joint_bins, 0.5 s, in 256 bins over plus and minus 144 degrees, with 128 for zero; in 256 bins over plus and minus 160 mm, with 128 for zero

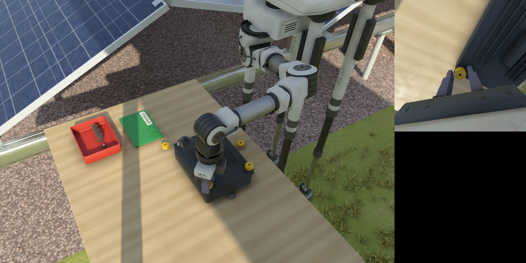R joints -80 107 92 77 73 92 -127, 692 384 84, 0 0 -100, -77 -63 0, 32. Torso joints 558. Base. Camera 1036 902 914, -36 -61 -70, -86 51 0

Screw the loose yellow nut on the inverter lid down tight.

128 128 128 128 128 128 125 36 128 128 128 128
